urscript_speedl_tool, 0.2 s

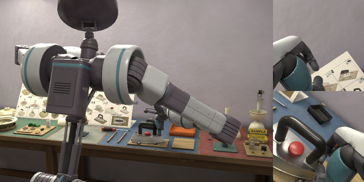R 142 618 1688, 0 100 0, 12 0 99, 0, tips 23 47 133, 27 71 136, 9 56 79. L -162 334 2026, 11 93 35, -29 37 -88, 5, tips 25 -40 134, 26 -77 136, 9 -54 92. Base. Camera 677, 0 20 98, 100 0 0

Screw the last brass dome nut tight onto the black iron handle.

speedl(in_tool([-0.001, -0.003, 0.000, 0.03, -0.01, 0.58]), a=5) # right
rq_move(255) # right
set_thumb([0.000, 0.000, 0.000]) # right
set_index([0.000, 0.000, 0.000]) # right
set_middle([0.000, 0.000, 0.000]) # right
speedl(in_tool([0.000, 0.000, 0.000, 0.00, 0.00, 0.00]), a=5) # left
rq_move(244) # left
set_thumb([0.000, 0.000, 0.000]) # left
set_index([0.000, 0.000, 0.000]) # left
set_middle([0.000, 0.000, 0.000]) # left
set_base([0.000, 0.000, 0.00])
